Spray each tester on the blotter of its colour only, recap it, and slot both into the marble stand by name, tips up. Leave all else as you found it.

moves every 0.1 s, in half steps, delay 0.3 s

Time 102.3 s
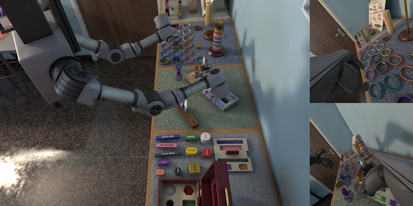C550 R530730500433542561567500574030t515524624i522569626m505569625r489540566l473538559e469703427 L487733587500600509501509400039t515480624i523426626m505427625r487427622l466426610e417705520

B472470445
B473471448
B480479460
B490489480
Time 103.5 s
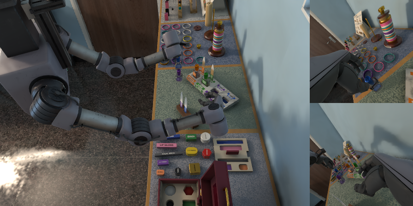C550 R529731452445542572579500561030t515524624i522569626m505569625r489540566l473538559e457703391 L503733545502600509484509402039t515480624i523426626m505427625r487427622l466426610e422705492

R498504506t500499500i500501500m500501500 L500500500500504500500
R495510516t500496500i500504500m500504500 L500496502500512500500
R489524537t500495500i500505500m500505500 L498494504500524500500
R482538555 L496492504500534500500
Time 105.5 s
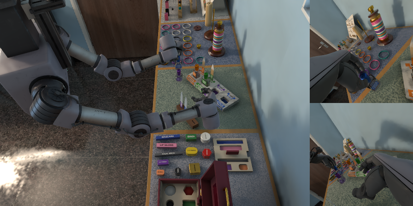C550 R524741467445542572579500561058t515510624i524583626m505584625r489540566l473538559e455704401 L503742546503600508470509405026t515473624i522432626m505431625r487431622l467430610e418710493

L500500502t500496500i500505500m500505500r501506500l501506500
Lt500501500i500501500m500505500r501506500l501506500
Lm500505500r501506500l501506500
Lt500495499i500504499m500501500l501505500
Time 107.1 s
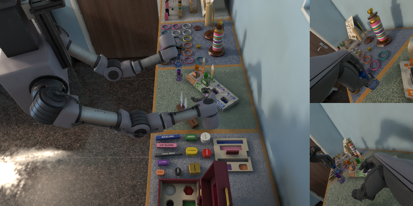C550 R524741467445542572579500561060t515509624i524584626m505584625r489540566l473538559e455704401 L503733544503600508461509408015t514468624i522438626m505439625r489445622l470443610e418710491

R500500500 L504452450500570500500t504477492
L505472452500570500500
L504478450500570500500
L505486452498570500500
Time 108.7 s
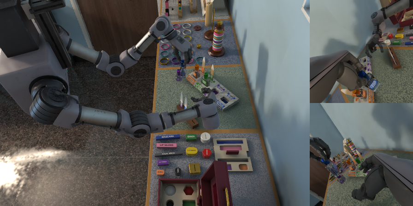C550 R524741467445542572579500561060t515509624i524584626m505584625r489540566l473538559e455704401 L507718505505600494423508563014t515467624i522438626m505439625r489445622l470443610e421706496

L514558437498548500500t504478492i499516494
L514572439500530500500
R498504502 L512574449500512500500
R491520511 L510566465
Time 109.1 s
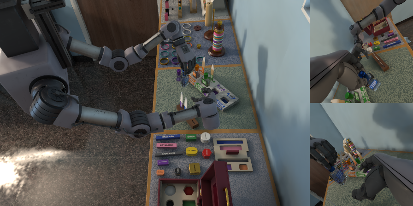C550 R524741467445542572579500561060t515509624i524584626m505584625r489540566l473538559e455704401 L510727492501600490462509592014t515467624i522438626m505439625r489445622l470443610e428697496

R482538525 L507554479
R467558544 L503534492
R456568559 L500520498
R456556557 L500508502
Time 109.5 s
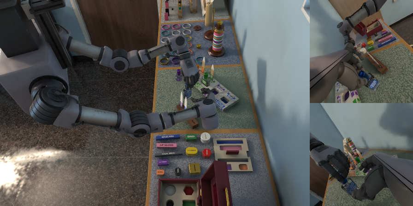C550 R523744469445542572579500561060t515509624i524584626m505584625r489540566l473538559e454704402 L512741484501600490467509594014t515468624i522438626m505439625r489445622l470443610e429695493

R465534547t500502500i500499500m500498500
R480512527t500505500i500496500m500495500
R487504517t500505500
Rt500505500i500495500m500495500
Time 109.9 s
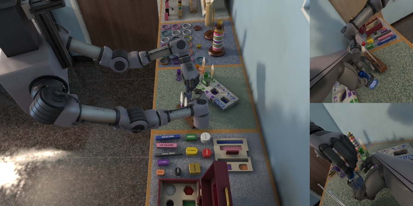C550 R514755480445542572579500561060t515509624i524584626m505584625r489540566l473538559e450706408 L512743484501600490467509594014t515468624i522438626m505439625r489445622l470443610e429695493

Rt500504500i500495500m500495500
R500500500t500504500i500495500m500495500
Rt500504500i499494500m500495500
Rt500504500i499494500m500495500
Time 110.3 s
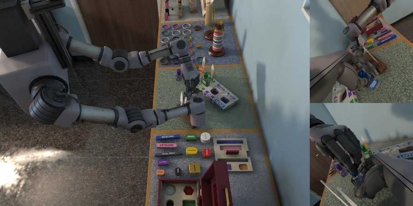C550 R513756482445542572579500561048t515515624i523578626m505578625r489540566l473538559e448708410 L512743484501600490467509594014t515468624i522438626m505439625r489445622l470443610e429696493

Rt500504500i499494500m500495500
Rt500501500i500498500m500499500
Rt501510498i500495498m500496498r500500499l500500499
Rt502521495i499490497m500491497r500500497l500500498 Lt504474490i498519493m500507497
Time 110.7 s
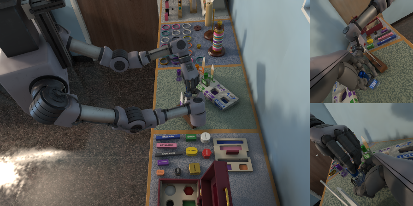C550 R513756482445542572579500561039t515518625i523573626m505573626r489540566l473538559e448708410 L512743484501600490467509594014t515468624i522438626m505439625r489445622l470443610e429696493

Rt503535489i499482495m500484494l500500497 Lt506461480i498526488m500511495
Rt504543482i498477493m500479491r500500497 L500500500t507460478i498527487m500512494
Ri498477493r500500497l500500498 L500498500t507459478i498529487m500513494r500501500l500502500
Rt505544481i498475492m500477491l500500498 L500496500
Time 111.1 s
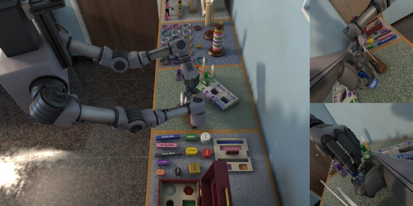C550 R513756482445542572579500561036t515521624i523572625m505572625r489540564l473538557e448708410 L512743484501600490467509594013t515467624i522438626m505439625r489445622l470443610e429696493

Rr500500497l500500498 L500492500
Rl500501498 L500486500
Rt506544481r500501497l500501498 L500478500
L502474500
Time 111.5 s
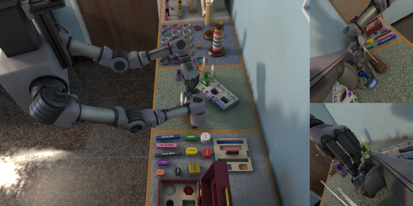C550 R513756482445542572579500561035t514521624i523571625m505572625r489540560l473538555e448708410 L512743484501600490467509594013t514466624i522437626m505439625r489446622l470445610e429696493

Ri498476493m500478492r500501498l500501498 L502472498500502500500
Rt504535488i499482495m500483494 L500476500t510461479i498530486m500514494
Rt501512498i499494499m500494499r500500501l500500501 L498476500
Rt500499500i500500499m500500499 L498470500t510467484i498527488m500512495
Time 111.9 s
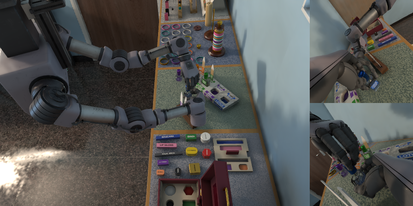C550 R513756482445542572579500561035t514521624i523571625m505571625r488541558l473539553e448708409 L512739484501600490467509594012t512465623i522437626m505439625r489446622l470445610e429696493

Ri500501500m500500499 L500472500t508472488i498524490m500510496
Rt500500499m500501500 L500480500m500509496
Rt500500499i500501500
Rt500498500i500502500m500503500
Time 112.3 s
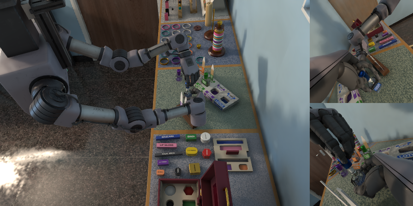C550 R513756482445542572579500561039t514518625i523573625m505573625r488541558l473539553e448708410 L512733484501600491467509594013t516466624i522437626m505441625r489446622l470445610e430695492

Rt500494500i501507500m500507500r500499502l500499502
Rt501492500i501509500m500510500r500499505l500499504
Rt501493500i501509500m500509500r500499506l500499504
Rm500505500r500500505l500500504
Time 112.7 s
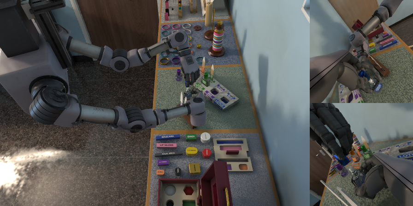C550 R513756482445542572579500561045t514516624i523576625m505576625r488541559l473539554e448708410 L512732484501600491468509594013t516467624i522437626m505441625r489446622l470445610e430694492

R502498498t500499500i500501500m500501500r500500503 L498500502t504473488i498522491m500506497
R511492489496502498500m500499500 L493500509500496500500t503476491i498520493m500505498
R528484476489504493500t500504500i500498500r500500501 L481502517500492498500t503479492i498519493
R558466446473508486500t500507500i500495500m500495500 L457504539498484498500t503481493m500504498
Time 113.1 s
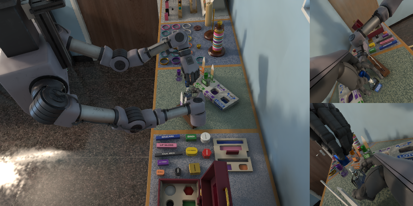C550 R513756482445542572579500561060t515509624i524584625m505585625r489540565l473538559e448708410 L512732484501600491468509594013t516467624i522437626m505441625r489446622l470445610e430694492

R582448418460512479500t500510500i499492500m500492500 L432506559498478498500t503482494
R582436406450516473500t500511500i499490500m500490500 L415508574498472498500
R566436407444516470500t500510500i499489500m500489500 L407508581498468498500t503479493
R538440413442518468500t500509500i499489500m500489500 L406508583498468498500t503476491i498519492m500505498
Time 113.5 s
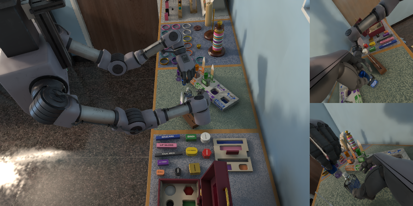C550 R521751475451554568582502558052t515514624i524580625m505581625r489540566l473538559e449708408 L506732489503599490460510591013t516467624i522437626m505441625r489446622l470445610e426701493

R518440415444518468500t500508500i500495500m500493500 L411508580498470498500i498520492
R494440412444518470500t500502500i500495500m500495500 L430506563498476498500t504476491
R477442407442518470500t500502500m500496500 L451504542498484498500
R464450412448516474500m500498500 L477502520498492500500
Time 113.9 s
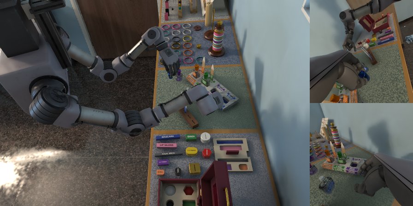C550 R534740455473585546589503546026t515526624i522567625m505568625r489540566l473538559e448709406 L488734505507599490442512580013t515468624i522438626m505441625r489446622l470445610e408718499

R458456419452514477500t501510497i500495498m500495498r500500498l500500499 Lt504484495i499515495m500502499
R464470440467510484500t500501500i500499500m500499500r500499500l500500501
R478484466479504491500t500504499i500497499m500498499r500500499l500499500 Lt503484495
R489496487t501509498i500495499m500495499r500501498l500500498
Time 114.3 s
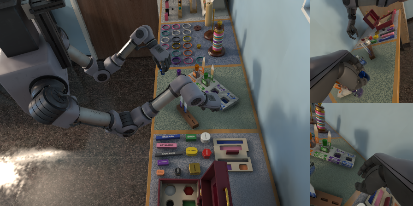C550 R529728434498599510595498533017t515531624i522563625m505563625r489540566l473538559e437717411 L479735513509599489434514574013t515468624i522438626m505441625r489446622l470445610e395724508

R498500496496500500500t500498501i500501501m500501501r500500501l500499500
R500500502m500503501l500500501
R500500502i500504501
Ri500502500 B499501501
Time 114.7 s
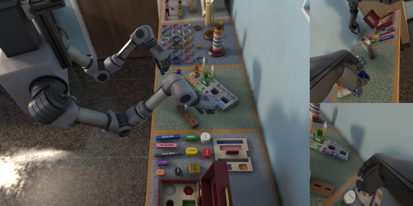C550 R526726429502600501595497531006t516538622i522559624m505559624r489540564l473538558e434718412 L479734513509599489434514574014t516468624i522438626m505441625r489446622l470445610e395724508

B493504511
B482508529
B471513546
B465515555
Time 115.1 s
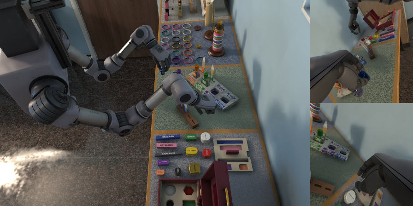C550 R526726430502600501595497532018t515531624i522563625m505563625r489540566l473537560e433718413 L478734514509599489433514573014t516468624i522438626m505441625r489446622l470445610e394724508

B467515552
B476511537
B488505518
L506498498
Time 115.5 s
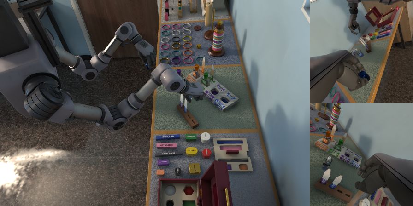C550 R510726455502600501590498544018t515531624i522564625m505563625r489540566l473537560e422718424 L451735531510599491424514563014t516468624i522438626m505441625r489446622l470445610e370724513

hold
hold
hold
hold
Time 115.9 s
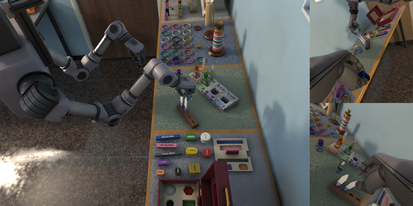C550 R507726459502600501588498547018t515531624i522564625m505563625r489540566l473537560e419718427 L446734533511599491422514561014t516468624i522438626m505441625r489446622l470445610e364724513

Lt501484495i499516494m500502500
hold
hold
R500512500
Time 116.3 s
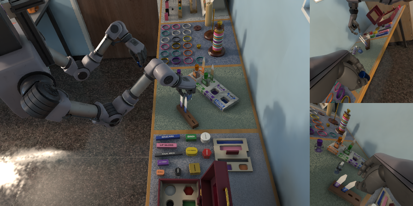C550 R508726459502600501588498547018t515531624i522564625m505563625r489540566l473537560e419718426 L446734533511599491422514561014t515468624i522438626m505441625r489446622l470445610e365724513

R500526500
R498542500
R496548500
R496548498 Lt504484495
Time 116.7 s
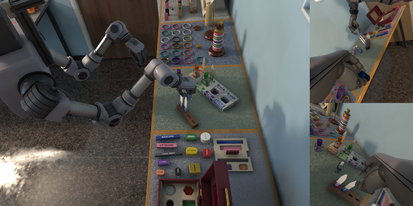C550 R508727459502600501588498547018t515531624i522564625m505563625r489540566l473537560e419718426 L446734533511599491422514561014t514468624i522438626m505440626r489446622l470445610e364724513

R498544498t500502500i500498500m500499500
R500530498t500505500i500495500m500496500
R500514500i500495500
R500504500t500505500i499494500m500495500
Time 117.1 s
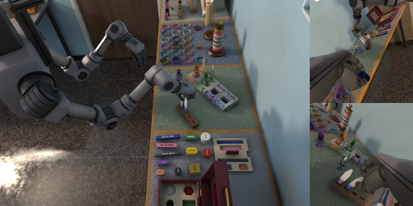C550 R507738459502600501588498547017t515531624i522563625m505563625r489540566l473537560e415721424 L446734533511599491422514561014t514468624i522438626m505440626r489446622l470445610e364724513

Rt500504500i499494500m500495500
Rt500504500i499494500m500495500
Rt500504500i499494500m500495500
Rt500504500m500495500
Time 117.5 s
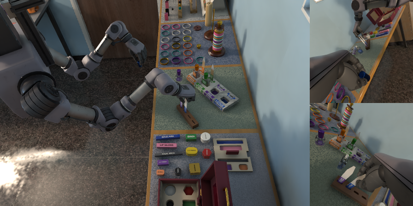C550 R507740459502600501588498547007t515536624i521557626m505558625r489540566l473537560e414722423 L446734533511599491422514561014t514468624i522438626m505441626r489446622l470445610e364724513

Rt500502500m500499500
Rt500506498i500496498m500499499r500501499l500500499
Rt501512495i499493497m500497497r500500497l500500497
R500500500t502515494i499492497m500494497 L500498500
